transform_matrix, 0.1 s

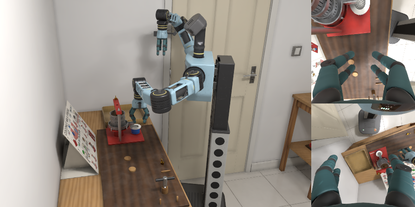R 281 -131 526, 0 0 -100, 0 100 0, 112, tips 19 -66 131, 19 66 131, -19 66 131, -19 -66 131. L 370 202 200, 1 0 -100, -97 -25 -1, 38, tips 19 27 131, 19 -27 131, -19 -27 131, -19 27 131. Base. Camera 87 1698 967, 11 -91 -40, -99 -13 1
right matrix: -1.000 0.000 -0.003 0.281 0.000 1.000 0.002 -0.131 0.003 0.002 -1.000 0.526; gripper: 0.112; thumb: 0.019 -0.066 0.131; index: 0.019 0.066 0.131; middle: -0.019 0.066 0.131; ring: -0.019 -0.066 0.131
left matrix: 0.252 -0.968 0.010 0.370 -0.968 -0.252 -0.004 0.202 0.006 -0.009 -1.000 0.200; gripper: 0.038; thumb: 0.019 0.027 0.131; index: 0.019 -0.027 0.131; middle: -0.019 -0.027 0.131; ring: -0.019 0.027 0.131
base: 0.000 0.000 0.000

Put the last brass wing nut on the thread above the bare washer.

right matrix: -1.000 0.000 -0.003 0.281 0.000 1.000 0.000 -0.130 0.003 0.000 -1.000 0.526
left matrix: 0.277 -0.961 -0.001 0.323 -0.961 -0.277 -0.002 0.247 0.002 0.001 -1.000 0.157; gripper: 0.039; index: 0.019 -0.028 0.131; ring: -0.019 0.028 0.131
